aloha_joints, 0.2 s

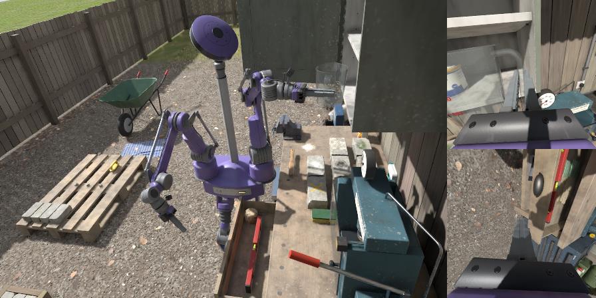R joints 11 24 123 34 89 -9, 490 -144 207, 5 54 -84, 5 84 54, 0. L joints 23 -12 52 -91 55 -85, 321 516 823, 21 98 0, 98 -21 -2, 9. Torso joints 320. Camera 1463 419 1304, -81 -25 -52, -22 97 -13
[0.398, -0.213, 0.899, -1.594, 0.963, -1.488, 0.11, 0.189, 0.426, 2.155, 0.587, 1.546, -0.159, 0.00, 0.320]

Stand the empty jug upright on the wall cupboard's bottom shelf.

[0.579, -0.154, 0.900, -1.598, 0.781, -1.513, 0.00, 0.181, 0.573, 2.306, 0.716, 1.545, -0.143, 0.00, 0.320]
